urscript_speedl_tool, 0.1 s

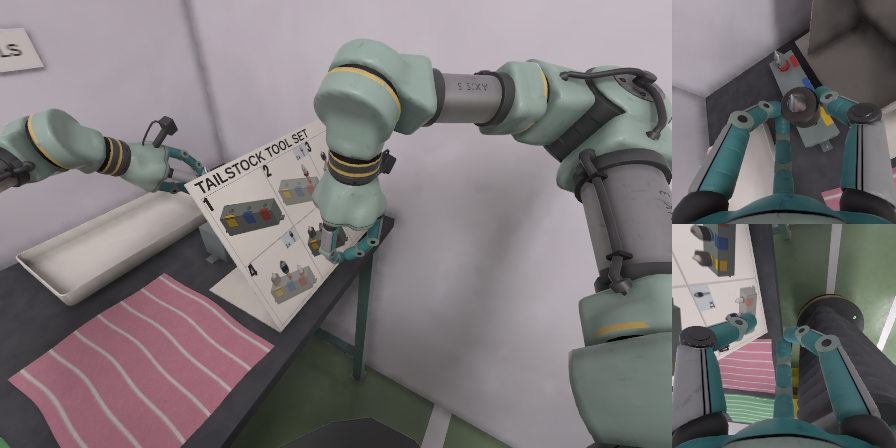R 11 308 342, -6 99 16, 39 17 -91, 24, tips 0 -43 146, 7 4 147, -8 4 147. L -282 300 559, 49 58 65, 82 -5 -57, 27, tips 0 47 150, 9 -4 148, -6 -5 147. Base. Camera 488, 0 60 80, 100 0 0

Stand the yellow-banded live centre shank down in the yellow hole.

speedl(in_tool([0.000, 0.000, 0.000, 0.00, 0.00, 0.00]), a=5) # right
rq_move(213) # right
set_thumb([0.000, 0.000, 0.000]) # right
set_index([0.000, 0.000, 0.000]) # right
set_middle([0.000, 0.000, 0.000]) # right
speedl(in_tool([-0.007, 0.001, 0.006, 0.00, 0.00, 0.00]), a=5) # left
rq_move(234) # left
set_thumb([0.000, 0.000, 0.000]) # left
set_index([0.000, 0.000, 0.000]) # left
set_middle([0.000, 0.000, 0.000]) # left
set_base([0.000, 0.000, 0.00])
